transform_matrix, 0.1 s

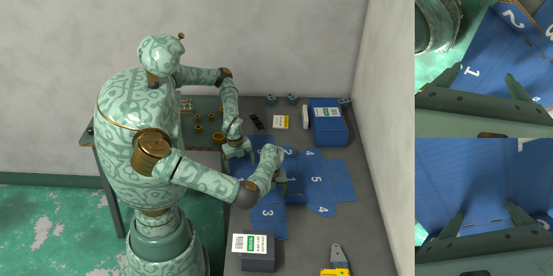R 467 -40 15, 0 0 -100, 100 -6 0, 96. L 365 105 49, 15 -6 -99, 95 27 13, 100. Base. Camera 260 -1200 1222, -2 79 -61, 100 -2 -5
right matrix: 0.062 0.998 0.001 0.467 0.998 -0.062 -0.003 -0.040 -0.003 0.001 -1.000 0.015; gripper: 0.096
left matrix: -0.260 0.953 0.153 0.365 0.960 0.272 -0.060 0.105 -0.099 0.132 -0.986 0.049; gripper: 0.100
base: 0.000 0.000 0.000

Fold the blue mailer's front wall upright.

right matrix: 0.063 0.998 0.000 0.465 0.998 -0.063 -0.005 -0.041 -0.005 0.000 -1.000 0.000
left matrix: -0.092 0.978 0.186 0.363 0.988 0.113 -0.107 0.095 -0.126 0.174 -0.977 0.044
